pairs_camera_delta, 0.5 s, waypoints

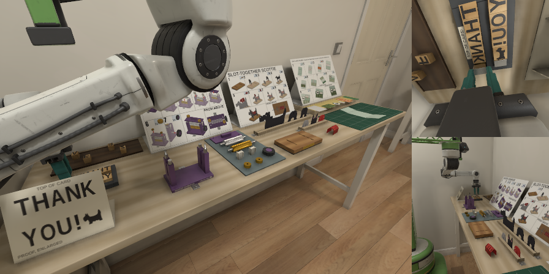R -452 116 591, 3 87 49, 48 42 -77, 28. Base. Camera 414, -4 -89 -46

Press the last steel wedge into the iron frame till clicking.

position x=+4 y=+11 z=+4 rotation rx=+4.0 ry=-1.1 rz=+1.7 grip=-9 | base forward=+0 left=+0 turn_left=+0.0
